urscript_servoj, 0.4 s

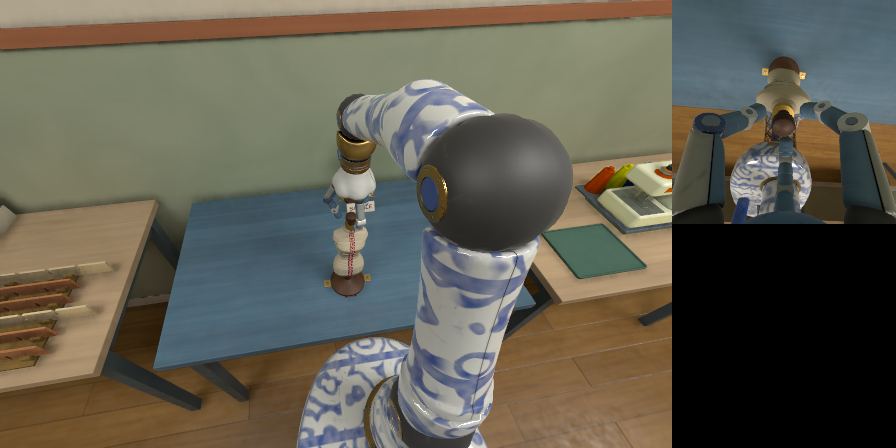R joints -4 10 1 106 0 64 118, 462 32 306, 0 0 -100, -40 -92 0, 46, tips 0 -32 146, 27 13 147, -25 17 147. Torso joints 542. Base. Camera 17 139 803, 65 -10 -76, -15 -99 0
servoj([-0.0627, 0.1769, 0.0176, 1.8477, -0.0009, 1.1123, 2.0617])
rq_move(173)
set_thumb([0.000, -0.032, 0.146])
set_index([0.027, 0.013, 0.147])
set_middle([-0.025, 0.017, 0.147])
set_torso([0.542])
set_base([0.000, 0.000, 0.0000])

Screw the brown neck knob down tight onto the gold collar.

servoj([-0.0631, 0.1717, 0.0176, 1.8375, -0.0007, 1.1278, 2.0618])
rq_move(169)
set_index([0.028, 0.016, 0.147])
set_middle([-0.027, 0.017, 0.147])
set_base([0.000, 0.000, 0.0001])
